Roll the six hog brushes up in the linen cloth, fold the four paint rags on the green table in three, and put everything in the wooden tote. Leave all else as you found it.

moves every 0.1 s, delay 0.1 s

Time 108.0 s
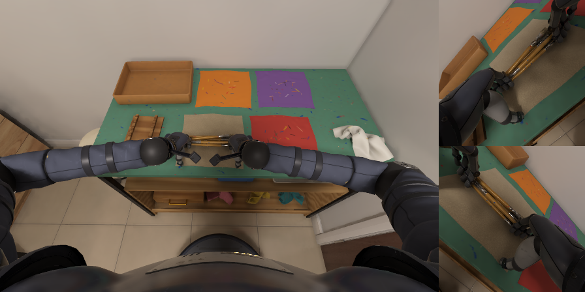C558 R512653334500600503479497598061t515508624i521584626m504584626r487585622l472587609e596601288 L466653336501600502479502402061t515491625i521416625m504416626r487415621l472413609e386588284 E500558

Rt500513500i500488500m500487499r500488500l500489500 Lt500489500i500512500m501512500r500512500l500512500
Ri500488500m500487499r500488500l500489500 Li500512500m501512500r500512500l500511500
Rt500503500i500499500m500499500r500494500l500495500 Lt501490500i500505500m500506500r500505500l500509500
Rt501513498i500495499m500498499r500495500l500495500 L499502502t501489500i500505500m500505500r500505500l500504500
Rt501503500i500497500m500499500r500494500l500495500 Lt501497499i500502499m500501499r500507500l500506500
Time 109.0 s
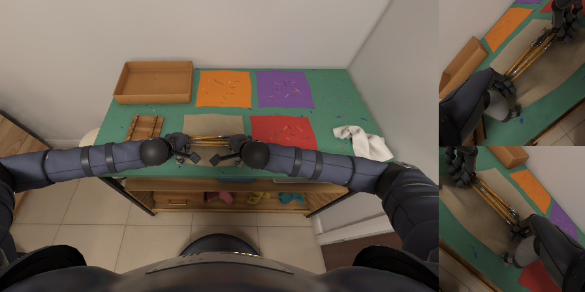C558 R512653334500600502479498598031t515522624i521568625m504569624r487569622l472571610e596601288 L466653335501600502479502402030t515478624i521434625m504432625r487434621l472432610e386588284 E500558

Rt500507499i500498500m500499500r500496500l501496500 Lt499503501i500495501m500497501r500496500l500496500
Rt500500501i500503501m500501501r500503500l501503500 Lt499503502
Ri500502500 Lt499505502
Lt499505501
Lt499505501
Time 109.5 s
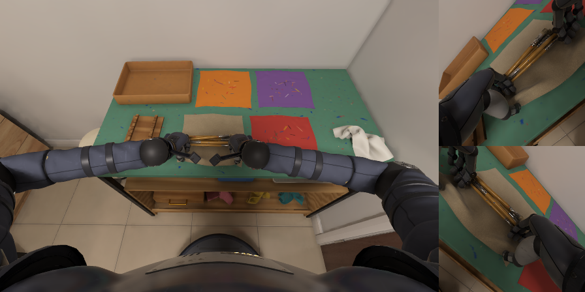C558 R512653334500600502479498598030t515524625i521568626m504569626r487569622l473571610e596601288 L466653336501600503479503402027t515473624i521431625m504431625r487430621l473428610e385588284 E500558

Rt499501500 Lt499506501
Rt499507500i500495500m500494500r500494500l500496500 Lt500496500i500505500m500505500r500505500l500505500
L500502500t500495500
R500502501i500495500m500494500r500494500l500496500 L500502501t500494500i500505500m500505500r500505500
R501502503500500500500t500503499i500495500m500494500r500494500l500494499 Lt500494500i500505500m500505500r500505500l500506500
R501502504i500495500m500494500r500494500l500494500 L500502503t500493499i500505500m500505500r500505500l500506500
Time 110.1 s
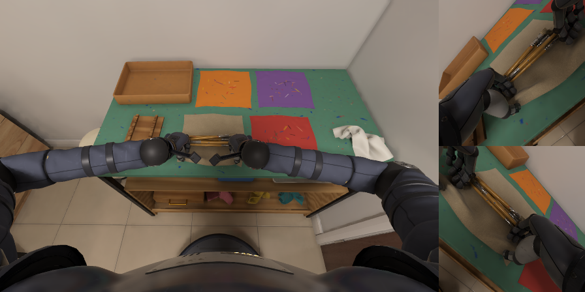C558 R512653334500600502479498598023t515526625i521564625m504563626r487564622l473567610e596601289 L466653336501600502479502402021t515472625i521436625m504436625r487435621l472433610e386588284 E500558

Ri500495500m500494500r500494500l500494500 L500502504t500497499i500505500m500505500r500505500l500506500
R500502503i500494500m500494500r500494500l500495500 L499502504i500506500m500505500r500505500l500506500
R500502503i500494500m500494500r500494500l500494500 Li500506500m500505500r500505500l500506500
R500502503i500494500m500494500r500494500l500494500 L499502503i500506500m500505500r500505500l500506500
R501502503i500494499m500494499r500494499l500495500e501497502 L499502504i500506500m500505500r500505500l500506500
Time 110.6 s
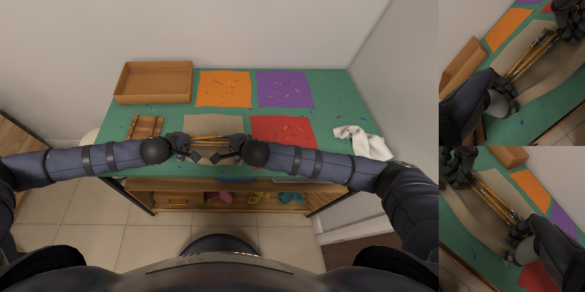C558 R512653335500600502479498598017t515524625i521556626m504555626r487555622l472559609e596600289 L466653336501600502479502402014t515472625i521443626m504443625r487442622l472442610e386588285 E500558

R501502503i500494499m500494499r500494499l500494500 Li500506500m500505500r500505500l500506500
Ri500495499m500495499l500494500 Li500507499m500505500r500505500l501506499
Ri500496500 Lm500505500r500505500
Rt500510498i500499499m500499499 Lt500492498m500501499r500505500
Rt502523494i499493497m500496498 Lt502479494i499508496m500504497
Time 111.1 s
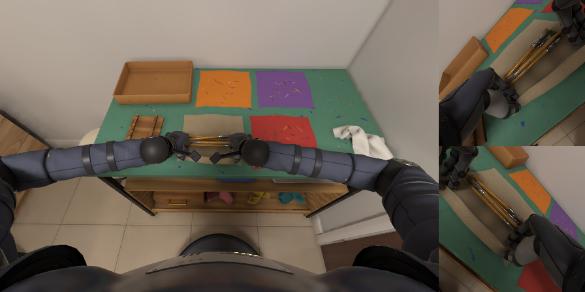C558 R512653335500600502479498598008t515525625i521549625m504547625r487548621l472550610e596600290 L466653337501600502479502402006t515472625i521453625m504450626r487451622l473451609e386588285 E500558

Rt503534488i498487493m501493496 Lt503468488i498512494m501507495
R500501501t504533486i498487493m501491496 L500501501t504466486i498515493m501509496
hold
Lm500509496
Rt503531486i497485492 Lt504470486i496518491
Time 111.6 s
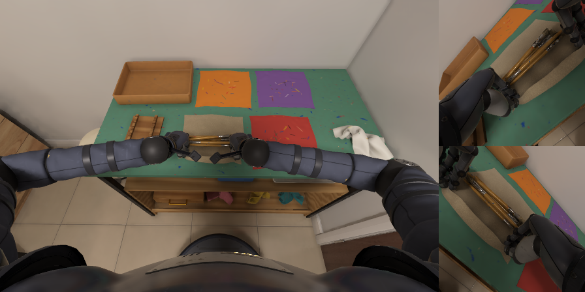C558 R512653335500600502479498598000t516535623i522546624m505547625r487547621l472549610e596600289 L466653337501600502479503402000t515463623i522452625m505452625r487453622l473451609e386588284 E500558

Lt504470486m501509495
Ri497484492 Lm502509496
Ri498483492
hold
hold
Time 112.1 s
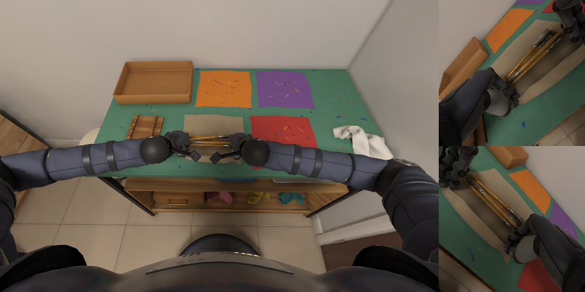C558 R512653336500600502479498598000t515535623i521547624m505547625r487547621l472549610e596600289 L466653337501600503479503402000t515462623i522451625m506452625r487453622l473451609e386588284 E500558

Rt503531486
R500500500 L500502500
R500498501499500500500 L500499500499500500500
R500495502 L500496501498500501500
R499492502499500500500 L500493502498500501500
R500490502498500500500 L500491503498500500500
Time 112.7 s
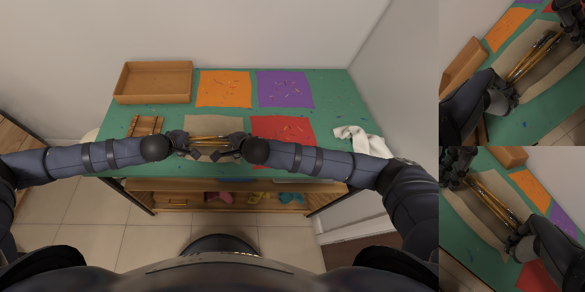C558 R512652336500600501479499598000t516536624i521547624m505547625r487547621l472549610e596599289 L466651337500600501479501402000t515462623i522451625m506453625r487453622l473451609e386587285 E500558

R500489502498500500500 L500490502498500500500
R500490502498500499500 L500490502
R500492502 L500491502499500500500
R500493502499500500500 L500493502498500500500e500493505
R500494502499500500500 L500494501
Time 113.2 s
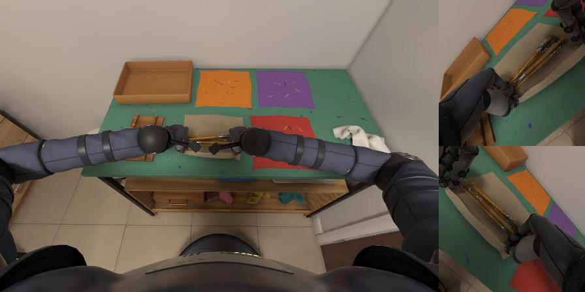C558 R512647337501600498479502598000t516536624i521547624m505547625r487547621l472549610e596597292 L466647338500600498479498402000t515462623i522451625m506453625r487453622l473451609e386585286 E500558

R500496501499500500500 L500496501499500501500
R500498500499500500500 L500498500
hold
hold
hold
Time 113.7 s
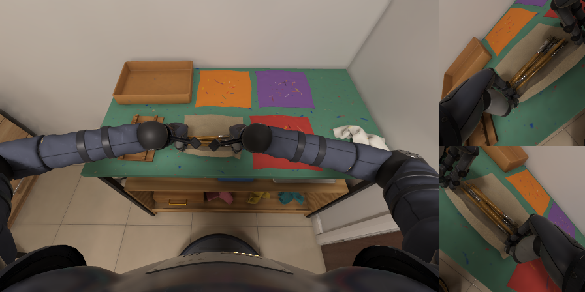C558 R512645337501600496479504598000t516536624i521547624m505547625r487547621l472549610e596596293 L466645339499600496479496402000t515462623i522451625m506453625r487453622l473451609e386583288 E500558

hold
R500498503497500500500 L500498502497500500500
R500496506494500500500 L500497505494500499500
R500495508492500500500 L499496508492500499500
R500496509491500500500 L499495508491500500500
R500495511490500500500 L500494509490500500500
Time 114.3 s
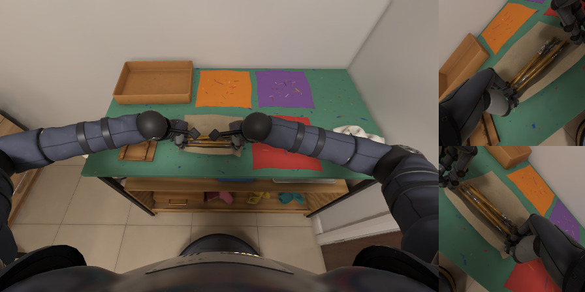C558 R512644339501599489479511597000t516536624i521547624m505547625r487547621l472549610e594594295 L466644340500599489479489403000t515462623i522451625m506452625r487453622l473451609e387581290 E500558

R501496511489500500500 L500496509489500500500
R501497511489500500500 L499497510489500500500
R500499511489500500500 L499499511489500499500
R500500511489500500500e490492511 L499500511489500499500
R500500511489500500500 L499501511489500500500
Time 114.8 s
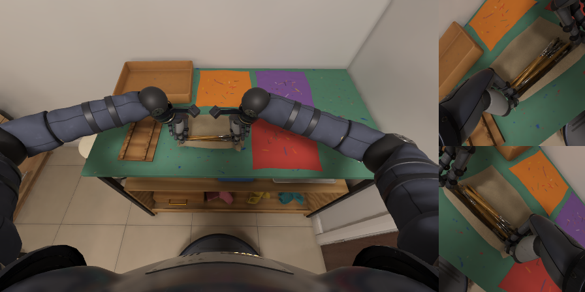C558 R512642345501594466479533592000t516536623i521547625m505547625r487547621l472549610e590591300 L466642345501594466479467408000t515462623i522451625m506452625r487453622l473451609e391578296 E500558

R501501512489500500500i497483491 L499501511489500500500
R501502512490500500500 L500502511489500500500
R500503512490500500500 L500502511490500500500
R500502511489500500500t503530486 L499502511490500500500
R500502511489500500500 L499502512489500500500
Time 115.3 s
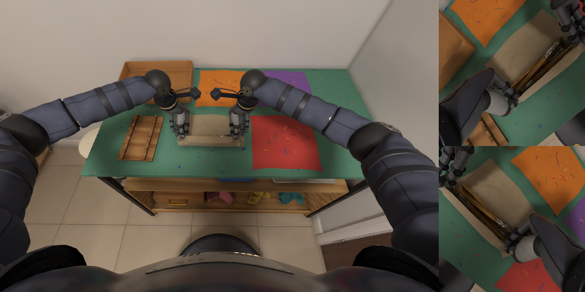C558 R512642350501585447479552583000t516537623i522548625m505547625r487547621l472549610e582588305 L466642351501585448479449417000t515461623i522451625m506452626r487453622l473451609e399578302 E500558

R500503511490500499500 L500503511489500500500
R500504510490500500500 L500504510490500500500e521498512
R500505509490500500500 L500505509491500500500
R500505508492500499500 L500505508492501500500
R500504507493500499500 L499504506493501500500
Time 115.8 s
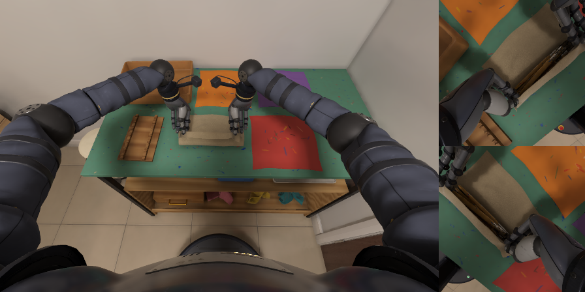C558 R512644355501573431480567571000t516538623i522548625m505547625r487547621l472549610e571586310 L465644356501573432479433428000t515461623i522451625m506452626r487453622l473451609e410578308 E500558

R500503505494500500500 L499503505494500500500
R501502503496500500500 L500502504496500500500
R501501502 L500501502498500501500
hold
L500500500500500500500
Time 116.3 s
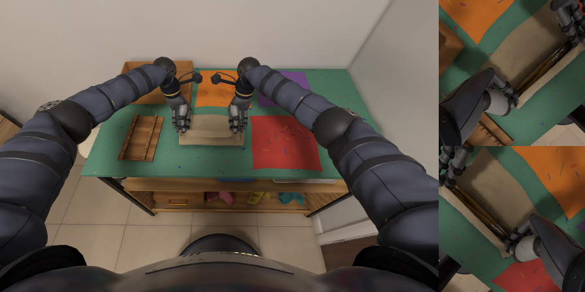C558 R512645357501567426480573565000t516538623i522548625m505547625r487547621l472549610e563584312 L465645358501567426479428434000t515461623i522451625m506452626r487453622l473451609e418578311 E500558

hold
hold
R500500502 L500501501
R500501503501500500500 L500501503501500500500
R500501505 L500501505502500500500
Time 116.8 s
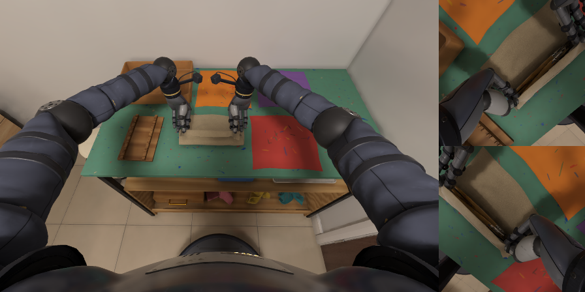C558 R512645358501567426480573566000t516538623i522548625m505547625r487547621l472549610e562584312 L465646358501567426479428434000t515461623i522451625m506452626r487453622l473451609e419578311 E500558

R500502506502500500500 L499501506502500500500
R500502506503500500500 L499502507503500500500
R500503506503500500500 L500503507503500500500
R500504506503500500500 L500504506503500500500
R500504506504500500500 L500504505504500500500
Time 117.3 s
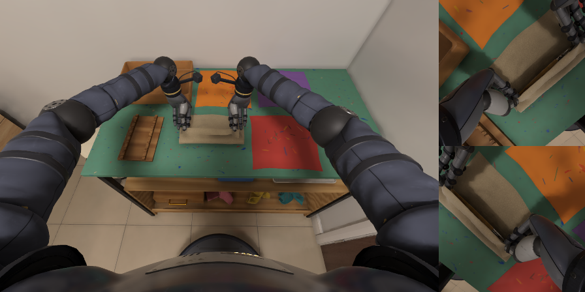C558 R512647361501571429480570569000t516538623i522548625m505547625r487547621l472549610e561583313 L465647362501571429479431431000t515461623i522451625m506452626r487453622l473451609e420578311 E500558

R500504505504500500500 L500504505504500500500
R500504504503500500500 L499504504504500500500
R500504504503500500500 L500504503503500500500
R500504503503500500500 L500503503503500500500
R501503502503500500500 L500503502
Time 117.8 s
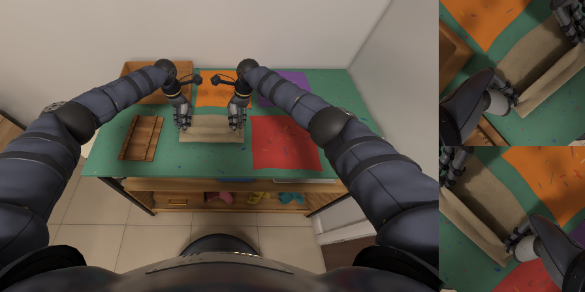C558 R512649364501575434480565573000t516538623i522548625m505547625r487547621l472549610e560584312 L465649364501575434479436426000t515461623i522451625m506452626r487453622l473451609e420579311 E500558

R501502502 L499502501502500500500
R500501501501500500500 L500501501
hold
hold
hold
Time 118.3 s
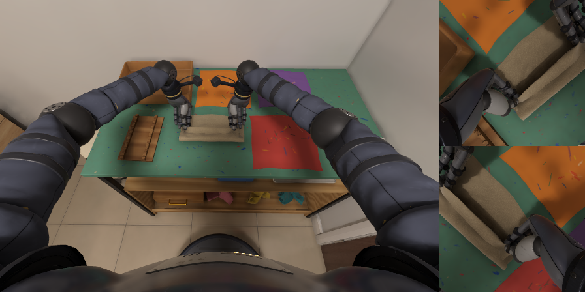C558 R512650365501577436480563575000t516538623i522548625m505547625r487547621l472549610e561585312 L465650365501577436479438425000t515461623i522451625m506452626r487453622l473451609e420580311 E500558

hold
hold
hold
hold
hold
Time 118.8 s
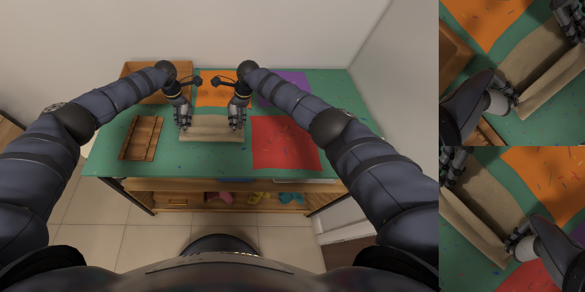C558 R512650365501577436480563575000t516538623i522548625m505547625r487547621l472549610e561585312 L465650365501577436478437425000t515461623i522451625m506452626r487453622l473451609e420580311 E500558

hold
hold
hold
hold
Rt502524489i497486493m499494496r500502501l500502500 Lt503476490i497515493m499507496r500497500l499498501
Rt500510496i499501499m499505498r500509501l499508501 Lt501491497i498502498m498497498r500490501l499493501
